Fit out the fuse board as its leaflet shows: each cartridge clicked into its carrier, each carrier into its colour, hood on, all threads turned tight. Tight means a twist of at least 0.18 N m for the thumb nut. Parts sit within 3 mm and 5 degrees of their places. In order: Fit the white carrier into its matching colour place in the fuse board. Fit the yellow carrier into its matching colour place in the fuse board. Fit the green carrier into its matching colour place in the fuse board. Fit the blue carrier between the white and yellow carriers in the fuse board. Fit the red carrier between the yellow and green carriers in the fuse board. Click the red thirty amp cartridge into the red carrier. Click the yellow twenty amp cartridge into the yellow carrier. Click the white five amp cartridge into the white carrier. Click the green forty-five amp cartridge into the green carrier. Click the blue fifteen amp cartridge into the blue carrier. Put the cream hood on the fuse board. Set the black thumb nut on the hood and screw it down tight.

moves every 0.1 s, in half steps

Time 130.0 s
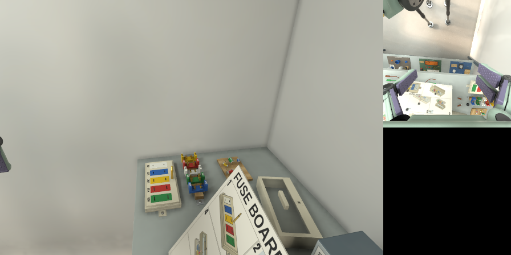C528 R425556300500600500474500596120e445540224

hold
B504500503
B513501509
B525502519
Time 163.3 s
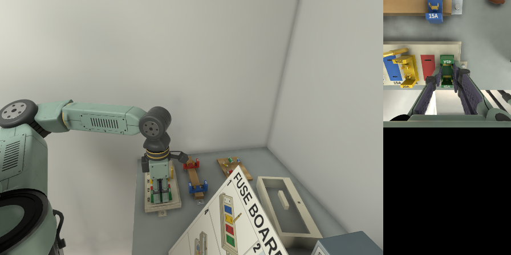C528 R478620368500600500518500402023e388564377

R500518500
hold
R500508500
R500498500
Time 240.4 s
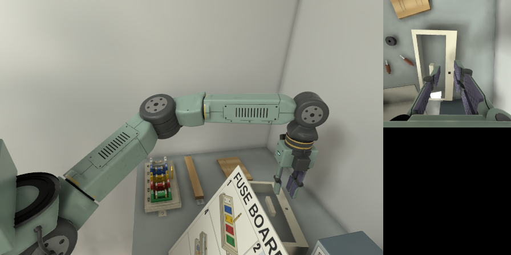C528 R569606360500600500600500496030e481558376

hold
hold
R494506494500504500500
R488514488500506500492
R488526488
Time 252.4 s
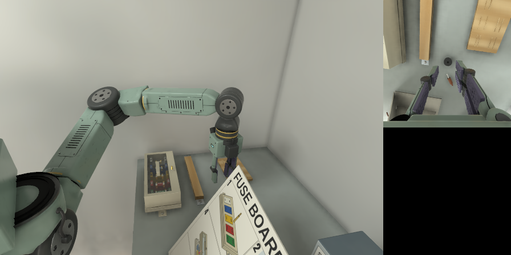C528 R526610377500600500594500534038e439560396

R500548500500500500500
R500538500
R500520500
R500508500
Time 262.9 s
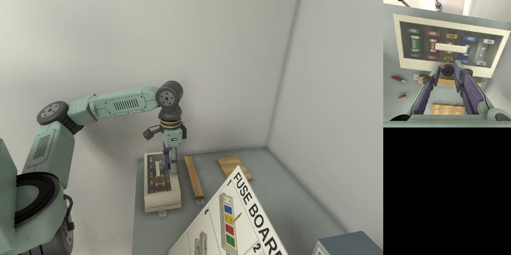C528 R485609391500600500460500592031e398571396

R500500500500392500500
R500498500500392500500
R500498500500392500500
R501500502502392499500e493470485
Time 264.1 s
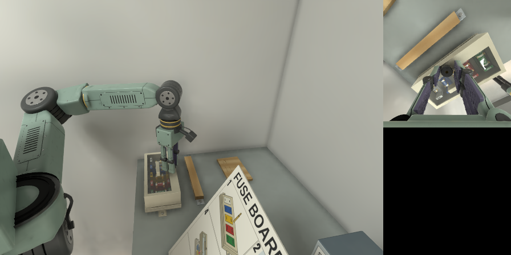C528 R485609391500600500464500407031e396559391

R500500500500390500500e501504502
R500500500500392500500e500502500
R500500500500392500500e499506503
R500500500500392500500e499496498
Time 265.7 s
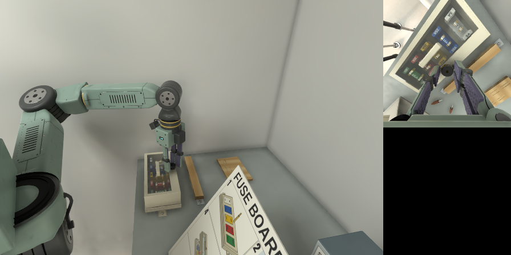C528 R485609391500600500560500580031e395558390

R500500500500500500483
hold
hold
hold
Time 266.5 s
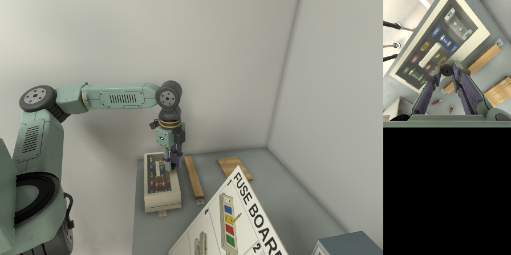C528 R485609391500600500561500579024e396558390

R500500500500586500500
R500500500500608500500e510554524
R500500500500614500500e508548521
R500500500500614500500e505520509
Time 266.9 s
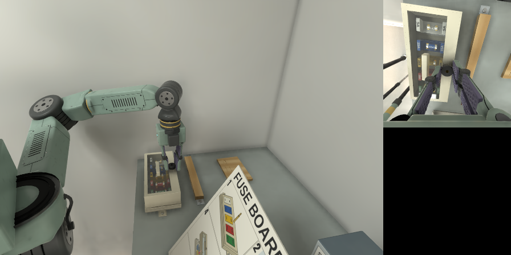C528 R485609391500600500598500520024e397567394

R500500500500612500500e502508503
R501500502500614500500e500500500
R501500502500614500500e506502501
R503500501500614500500e502496499
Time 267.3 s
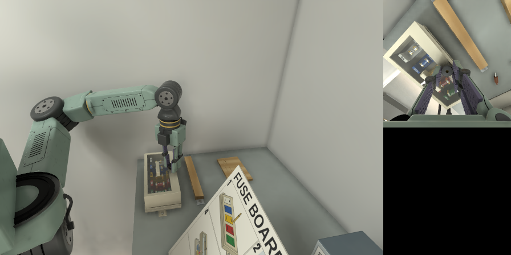C528 R485609391500600500588500452024e397568395

R502500499500616500500e501492497
R502500499500614500500e502496499
R502500499500614500500e503500501
R502498499500614500500e504502502
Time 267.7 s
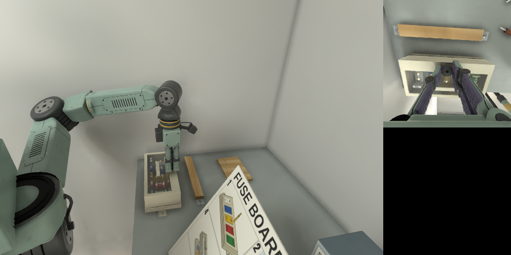C528 R485609391500600500514500401024e397567394

R502498499500612500500e503498501
R502498499500614500500e503500501
R502498499500614500500e501492497
R502498499500616500500e503500501
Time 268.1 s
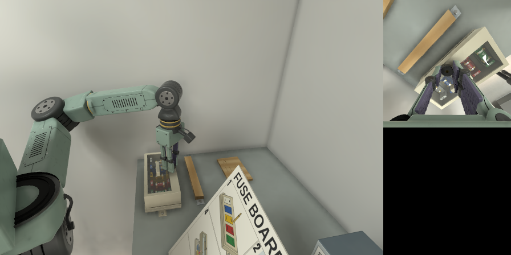C528 R485609391500600500437500422024e397567394

R501498497500614500500e499496498
R501498497500612500500e502508503
R501498497500614500500e502496499
R501498497500612500500e499496498
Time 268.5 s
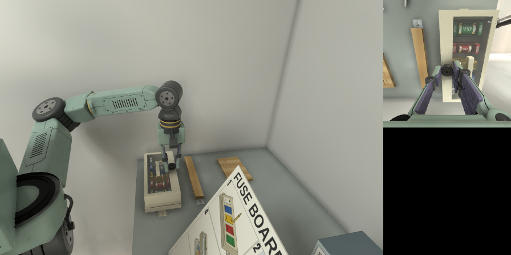C528 R485609391500600500400500493024e397568395

R501498497500614500500e498492497
R501498497500614500500e501502502
R501498497498614501500e500498500
R499498498498612501500
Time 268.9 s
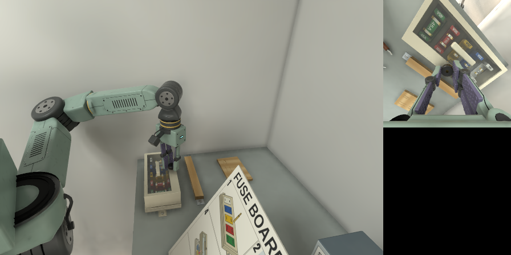C528 R485609391500600500427500569024e397567395

R499498498500604500500e509528511
R499498498500568500500
R499498498500526500500
hold
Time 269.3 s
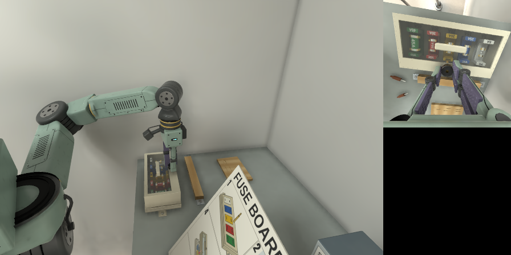C528 R485609391500600500469500595024e398572396

R499498498500500500500
hold
R499498498500500500510
R499498498500500500507
hold
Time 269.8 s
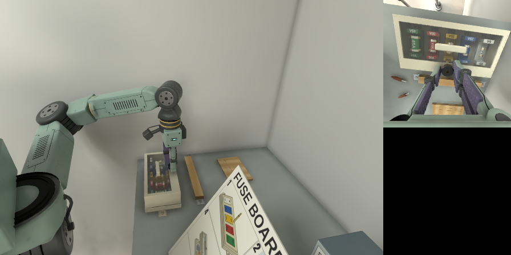C528 R485609391500600500470500595027e398572396

hold
R501500502500490500500
R500500500500452500500
R500500500500412500500
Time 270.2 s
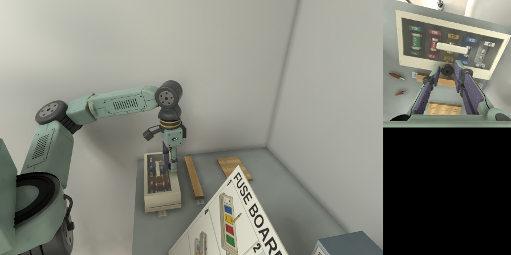C528 R485609391500600500464500593031e398570396

R500500500500392500500e490452480
R500500500500390500500
R500500500500388500500
R500500500500388500500e495476489
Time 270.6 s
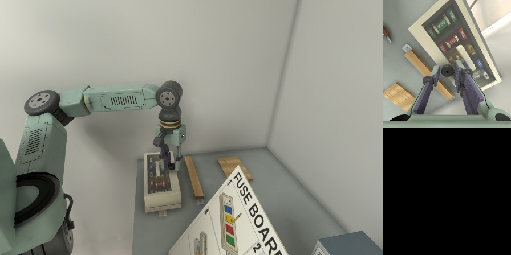C528 R485609391500600500409500542031e396560391

R500498500499386498500e497490495
R500500500499388498500e500502500
R500500500500384500500e498494497
R500500500500388500500e501496497
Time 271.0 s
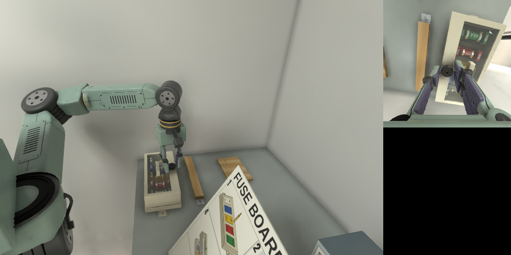C528 R485609391500600500407500462031e396559391

R500498500500386500500e500500500
R500500500500388500500e500500500
R500500500500384500500e499506503
R500500500500388500500e498502501
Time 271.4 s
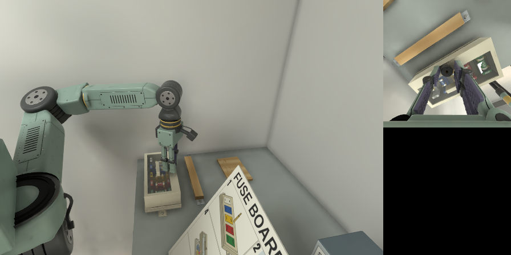C528 R485609391500600500475500403031e396559391

R500500500500386500500e499504503
R500500500500386500500e498492497
R500500500500388500500e499498498
R498500501500388500500e500502500
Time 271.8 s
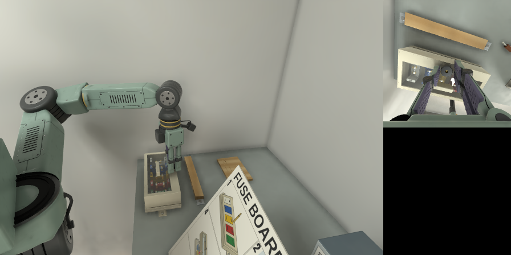C528 R485609391500600500554500416031e396558390

R500500500500388500500e499498498
R500500500500388500500e501504502
R500500500500388500500e501502502
R500500500500388500500e501502502
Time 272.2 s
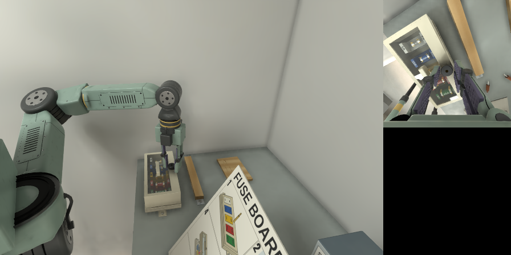C528 R485609391500600500598500483031e396559391

R500500500500388500500e501504502
R500500500500386500500e502498499
R500500500500386500500e501496497
R500500500500396500500e501494497
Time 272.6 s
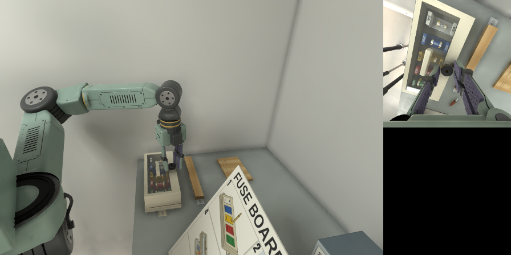C528 R485609391500600500580500560031e396558390

R500500500500434500500
R500500500500474500500
hold
R500500500500500500483
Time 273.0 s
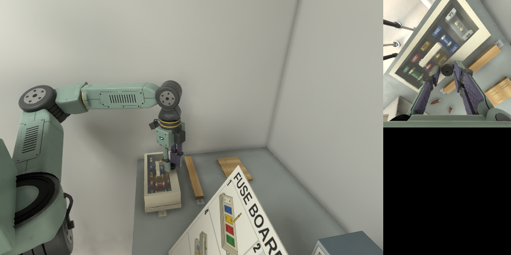C528 R485609391500600500559500581031e395557390

hold
hold
hold
hold
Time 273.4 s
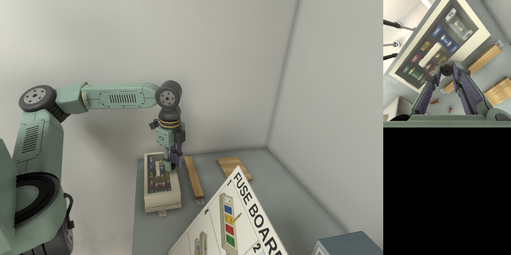C528 R485609391500600500559500581024e395557390

hold
R500500500500508500500
R500500500500546500500
R500500500500586500500e506544522
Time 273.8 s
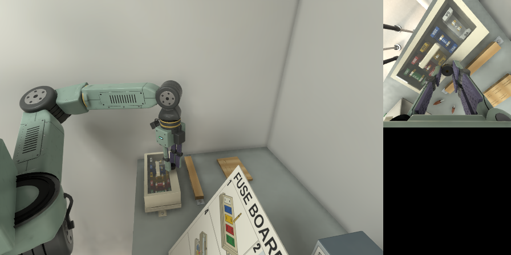C528 R485609391500600500563500578024e396559391

R500500500500608500500
R500500500500614500500
R500500500500614500500e504518507
R500500500500612500500e501506502
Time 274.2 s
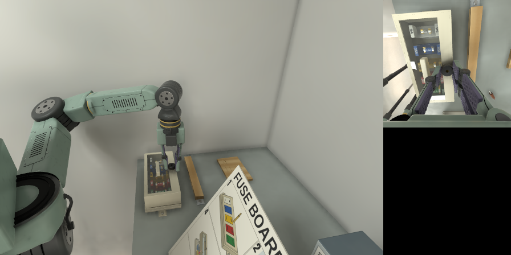C528 R485609391500600500599500512024e397567395

R501500502500614500500e499496498
R503500501500614500500e501502502
R502500499500612500500e500500500
R502500499500614500500e501494497
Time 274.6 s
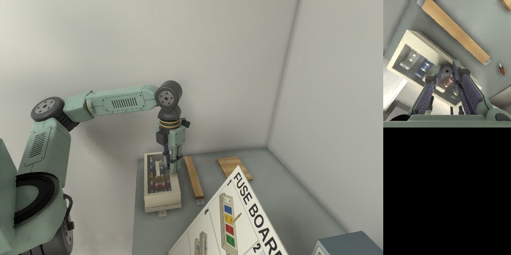C528 R485609391500600500570500428024e397568395

R502500499500614500500e502496499
R502500499500614500500e500498500
R502500499500612500500e504502502
R502500499500614500500e503500501
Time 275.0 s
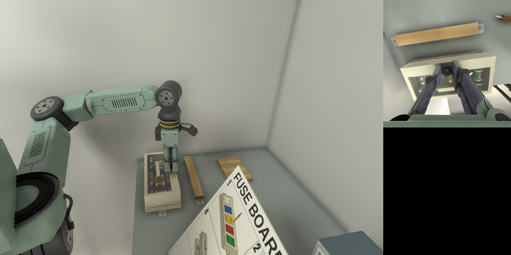C528 R485609391500600500504500400024e397567395

R502500499500612500500e503502501
R502500499500614500500e501492497
R502500499500614500500e503500501
R501500497500614500500e502496499
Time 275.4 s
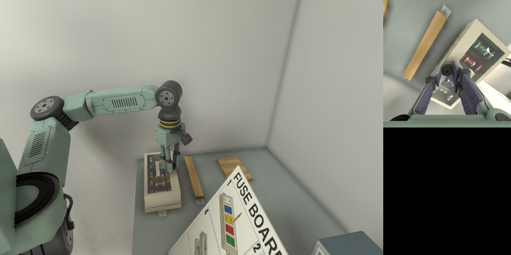C528 R485609391500600500430500428024e397567395

R501500497500612500500e504506502
R501500497500614500500e502496499
R501500497500614500500e502498499
R501500497500614500500e501492497
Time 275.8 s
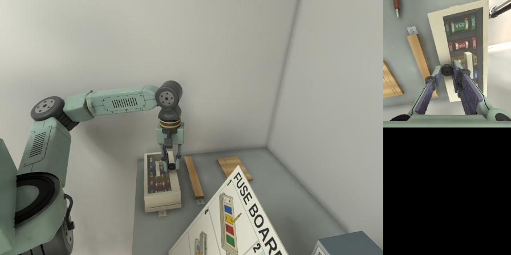C528 R485609391500600500401500512024e397567394

R501498497498614501500e501502502
R501498497498612501500e500498500
R499498498500612500500
R499498498500604500500e507530512
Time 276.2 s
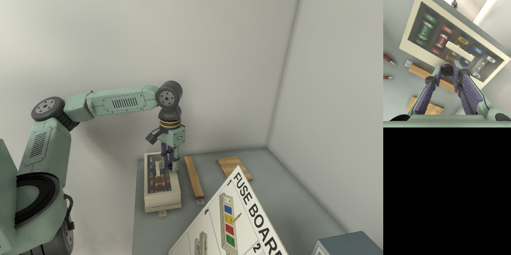C528 R485609391500600500441500581024e397569395

R499498498500566500500
R499498498500528500500
hold
hold
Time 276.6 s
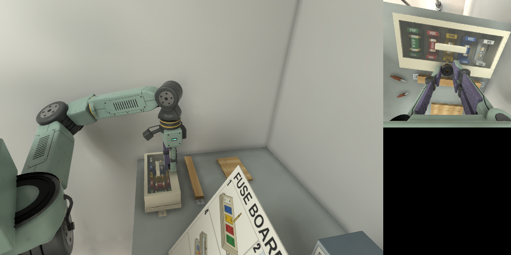C528 R485609391500600500468500595024e398572396

R500498500500500500510
R500498500500500500507
hold
hold
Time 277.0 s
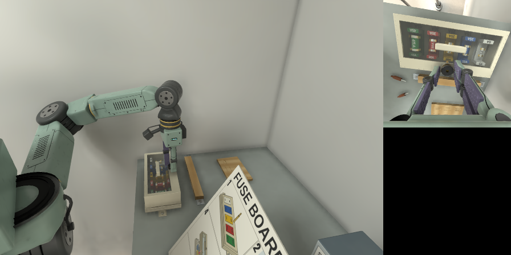C528 R485609391500600500469500595031e398572396

R500502500500490500500
R500500500500454500500
R500500500500414500500e491460485
R500500500500390500500
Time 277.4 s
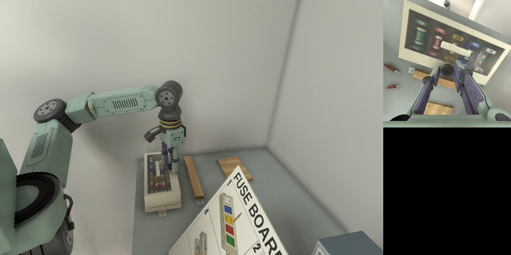C528 R485609391500600500441500581031e397568395

R499500498500386500500
R500500500500386500500
R500500500499386498500e494474487
R500498500499386498500e496482490
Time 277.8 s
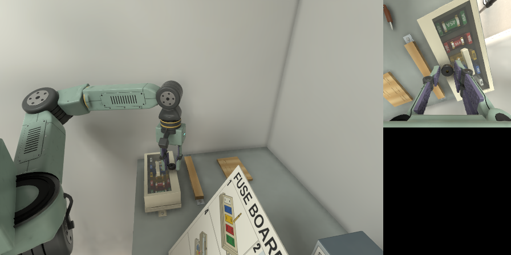C528 R485609391499600500402499521031e396559391

R500500500500386500500e499498498
R500500500500388500500e499498498
R500500500500388500500e498504501
R500500500500388500500e499504503
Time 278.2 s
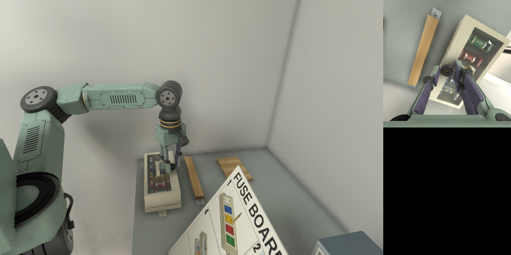C528 R485609391500600500424500434031e396558391

R500500500500388500500e500500500
R500500500500388500500e501504502
R500500500500388500500e500502500
R500500500500388500500e498504501
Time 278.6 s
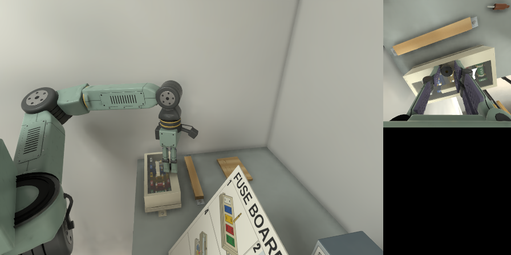C528 R485609391500600500486500401031e396559391

R500500500500388500500e498494497
R500500500500388500500e499496498
R500500500500386500500e500500500
R500500500500386500500e500500500
